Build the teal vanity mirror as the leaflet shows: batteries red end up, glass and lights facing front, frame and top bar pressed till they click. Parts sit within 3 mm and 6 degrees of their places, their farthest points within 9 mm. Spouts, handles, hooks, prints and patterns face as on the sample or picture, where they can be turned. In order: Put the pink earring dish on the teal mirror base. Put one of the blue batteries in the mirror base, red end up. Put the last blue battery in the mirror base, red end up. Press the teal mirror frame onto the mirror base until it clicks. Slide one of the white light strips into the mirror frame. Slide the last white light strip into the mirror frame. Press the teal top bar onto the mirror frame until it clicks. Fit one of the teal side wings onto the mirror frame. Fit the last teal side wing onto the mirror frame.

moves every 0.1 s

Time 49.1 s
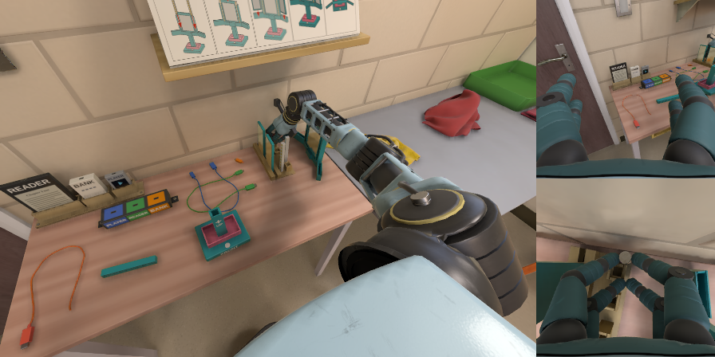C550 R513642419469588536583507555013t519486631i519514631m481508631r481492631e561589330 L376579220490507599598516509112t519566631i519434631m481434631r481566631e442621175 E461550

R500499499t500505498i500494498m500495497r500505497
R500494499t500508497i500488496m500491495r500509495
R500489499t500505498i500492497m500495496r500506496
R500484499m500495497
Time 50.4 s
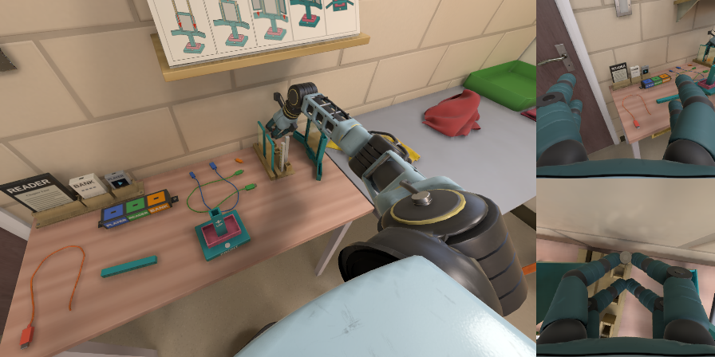C550 R513637419469588536583507555009t519488631i519513631m481506630r481494630e562588330 L376579220490507599598516509112t519566631i519434631m481434631r481566631e442621175 E461550

R504486495503500502500m500492496r500508496
R506477491505499504500m500491496r500509496
R508469486508499506500t500507497i500489495
R509460478511498508500i500488495e551488483
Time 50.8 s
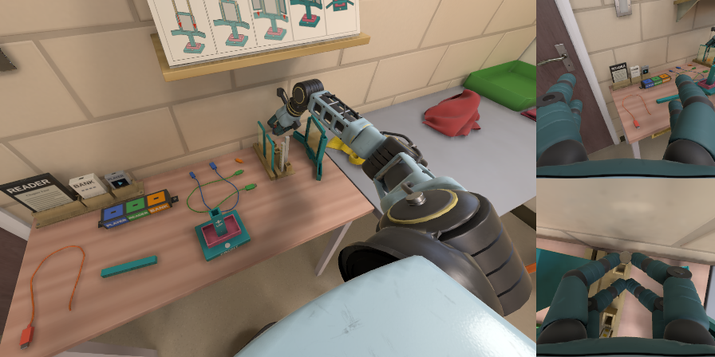C550 R514630417465584541582507556009t519488631i519513631m481506630r481494630e569587328 L376579220490507599598516509112t519566631i519434631m481434631r481566631e442621175 E461550

R508454470513497509500t500508497i500487495m500489495r500511495
R504450460513496509500t500509497i500485494m500488494r500512494
R498450452512494509500t500510496i500484493m500487493r500513493
R490454445509491508500e549452478
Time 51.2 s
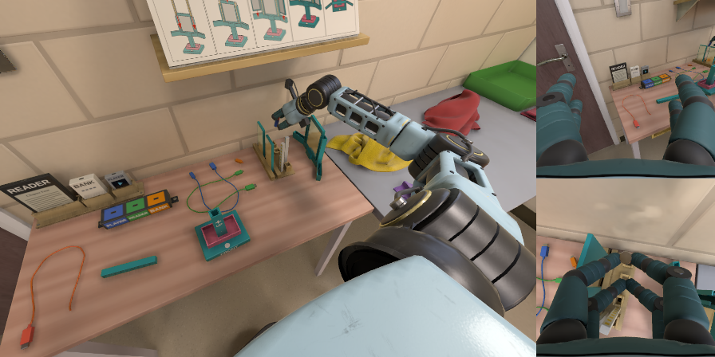C550 R516617408458575550581506559008t519488631i519513631m481506630r481494630e588580321 L376580220490507599598516509112t519566631i519434631m481434631r481566631e442621175 E461550

R481460439506488506500e536470478
R475468436503486503500e522493480
R474476435501485501500e513510482
R474483435498484499500
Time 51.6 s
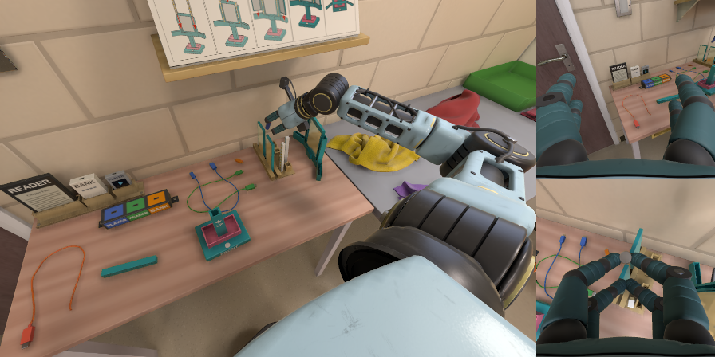C550 R508605387447570547571506570008t519488631i519513631m481506630r481494630e597574315 L376580220490507599598516509112t519566631i519434631m481434631r481566631e442621176 E461550

R474490435496484497500
R473495435495483494500
R472500434494483493500
R470503434494483492500e497470513
